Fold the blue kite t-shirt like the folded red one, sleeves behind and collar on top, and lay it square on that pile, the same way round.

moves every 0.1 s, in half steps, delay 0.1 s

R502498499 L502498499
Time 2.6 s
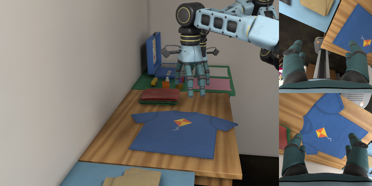C518 R564594590500600500521500402112t519434631i519566631m481566631r481434631e635518612 L540571488500600500479500598112t519566631i519434631m481434631r481566631e598530439

B500497496
B499488485
L504500501 B498476470
B497464457
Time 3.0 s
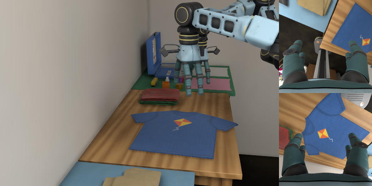C518 R568594597500600501517501401112t519434631i519566631m481566631r481434631e639518618 L539571497500600500483500599112t519566631i519434631m481434631r481566631e594530448

B495456447
B494450440
B494448436
B494449437
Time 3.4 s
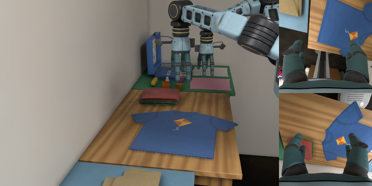C518 R584594636500600500499500400112t519434631i519566631m481566631r481434631e658518642 L539571543500600499501501600112t519566631i519434631m481434631r481566631e584530482

B494452441
B495458449
B497467459
B498478473
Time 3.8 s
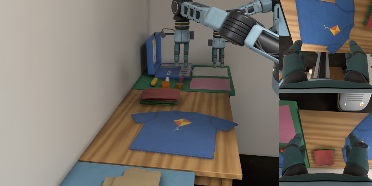C518 R606595666500600499483499401112t519434631i519566631m481566631r481434631e679518659 L545571581500600499517501599112t519566631i519434631m481434631r481566631e580530513

B499490487
hold
hold
hold
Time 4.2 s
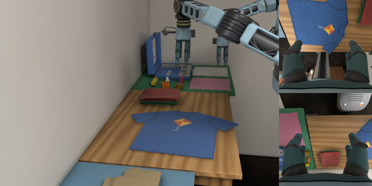C518 R608594668500600500481500402112t519434631i519566631m481566631r481434631e682518662 L546571584500600500519500598112t519566631i519434631m481434631r481566631e580530517

hold
hold
hold
hold
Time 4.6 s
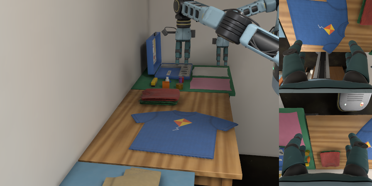C518 R609594669500600500481500402112t519434631i519566631m481566631r481434631e682518662 L547571586500600499519501598112t519566631i519434631m481434631r481566631e580530518

hold
hold
hold
L503500497500498500500t500498500i500502500m500502500r500497500
